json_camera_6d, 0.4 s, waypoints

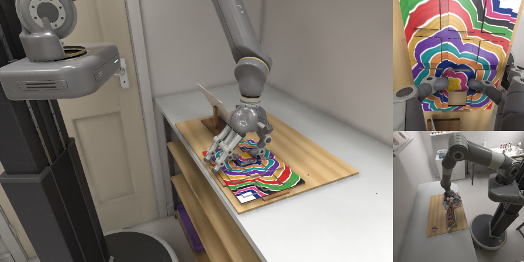R 149 82 835, -1 90 44, -93 15 -33, 39, tips 0 -32 158, 30 111 168, 0 31 160, -30 111 167. Base. Camera 1369, -4 -88 -48
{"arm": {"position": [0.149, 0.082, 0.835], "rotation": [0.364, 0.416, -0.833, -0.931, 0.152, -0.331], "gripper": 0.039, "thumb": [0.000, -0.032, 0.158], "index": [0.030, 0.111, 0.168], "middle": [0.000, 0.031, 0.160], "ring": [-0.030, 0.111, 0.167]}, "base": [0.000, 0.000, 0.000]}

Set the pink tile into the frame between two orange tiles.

{"arm": {"position": [0.149, 0.084, 0.834], "rotation": [0.366, 0.437, -0.822, -0.931, 0.169, -0.324], "gripper": 0.044, "thumb": [0.000, -0.035, 0.158], "index": [0.030, 0.109, 0.168], "middle": [0.000, 0.032, 0.160], "ring": [-0.030, 0.109, 0.169]}, "base": [0.000, 0.000, 0.000]}
